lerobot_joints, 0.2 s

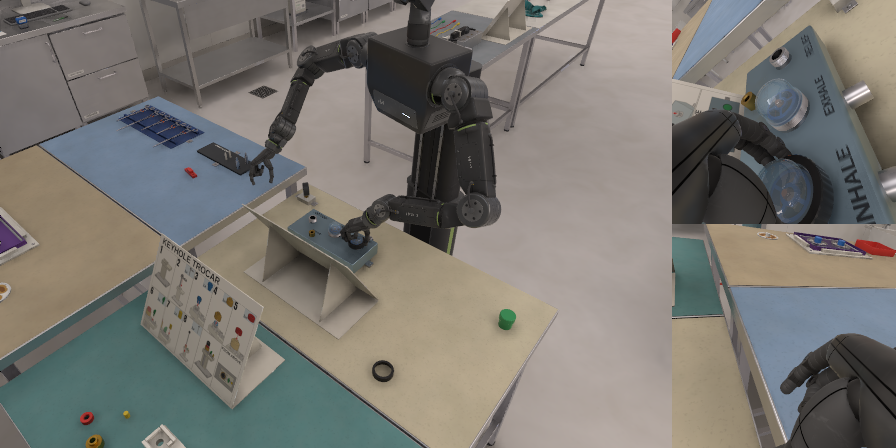R joints -2 70 -38 109 8 -31 106, 440 -330 161, 22 41 -89, 88 -47 0, 32, tips 13 8 104, 13 70 105, 5 37 62, -8 34 55, -18 33 50. L joints 20 41 -78 110 16 -39 20, 304 48 71, 1 0 -100, -52 86 0, 52, tips 11 -7 104, 20 -71 105, 5 -72 105, -8 -34 51, -18 -33 46. Torso joints 922. Base. Camera 1054 987 1154, -44 -62 -64, -81 59 -2
{"right_j1.pos": -1.7, "right_j2.pos": 69.9, "right_j3.pos": -38.1, "right_j4.pos": 109.2, "right_j5.pos": 7.8, "right_j6.pos": -30.5, "right_j7.pos": 106.3, "right_grip.pos": 40, "right_thumb_x.pos": 13.1, "right_thumb_y.pos": 8.5, "right_thumb_z.pos": 104.3, "right_index_x.pos": 12.6, "right_index_y.pos": 70.0, "right_index_z.pos": 105.4, "right_middle_x.pos": 5.4, "right_middle_y.pos": 36.8, "right_middle_z.pos": 62.0, "right_ring_x.pos": -8.1, "right_ring_y.pos": 34.1, "right_ring_z.pos": 55.2, "right_little_x.pos": -18.3, "right_little_y.pos": 32.6, "right_little_z.pos": 49.7, "left_j1.pos": 20.3, "left_j2.pos": 41.4, "left_j3.pos": -78.3, "left_j4.pos": 109.8, "left_j5.pos": 15.6, "left_j6.pos": -39.0, "left_j7.pos": 20.4, "left_grip.pos": 65, "left_thumb_x.pos": 10.6, "left_thumb_y.pos": -6.9, "left_thumb_z.pos": 104.4, "left_index_x.pos": 19.5, "left_index_y.pos": -71.3, "left_index_z.pos": 105.0, "left_middle_x.pos": 4.6, "left_middle_y.pos": -72.0, "left_middle_z.pos": 104.9, "left_ring_x.pos": -8.4, "left_ring_y.pos": -34.0, "left_ring_z.pos": 50.7, "left_little_x.pos": -17.5, "left_little_y.pos": -32.8, "left_little_z.pos": 45.9, "t1.pos": 922.2, "forward.pos": 0.0, "left.pos": 0.0, "turn_left.pos": 0.0}

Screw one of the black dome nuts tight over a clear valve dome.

{"right_j1.pos": -2.1, "right_j2.pos": 70.2, "right_j3.pos": -37.9, "right_j4.pos": 109.4, "right_j5.pos": 7.5, "right_j6.pos": -30.4, "right_j7.pos": 106.7, "right_grip.pos": 40, "right_thumb_x.pos": 13.1, "right_thumb_y.pos": 8.1, "right_thumb_z.pos": 104.4, "right_index_x.pos": 12.6, "right_index_y.pos": 70.6, "right_index_z.pos": 105.4, "right_middle_x.pos": 5.4, "right_middle_y.pos": 36.8, "right_middle_z.pos": 62.1, "right_ring_x.pos": -8.2, "right_ring_y.pos": 34.2, "right_ring_z.pos": 55.3, "right_little_x.pos": -18.1, "right_little_y.pos": 32.9, "right_little_z.pos": 49.2, "left_j1.pos": 48.0, "left_j2.pos": 39.8, "left_j3.pos": -105.5, "left_j4.pos": 103.1, "left_j5.pos": 56.5, "left_j6.pos": -25.0, "left_j7.pos": -19.9, "left_grip.pos": 46, "left_thumb_x.pos": 14.0, "left_thumb_y.pos": -28.0, "left_thumb_z.pos": 102.4, "left_index_x.pos": 18.9, "left_index_y.pos": -61.0, "left_index_z.pos": 104.2, "left_middle_x.pos": 4.6, "left_middle_y.pos": -62.2, "left_middle_z.pos": 104.0, "left_ring_x.pos": -8.4, "left_ring_y.pos": -34.1, "left_ring_z.pos": 49.6, "left_little_x.pos": -17.4, "left_little_y.pos": -32.8, "left_little_z.pos": 44.8, "t1.pos": 922.0, "forward.pos": 0.0, "left.pos": -0.2, "turn_left.pos": 0.0}
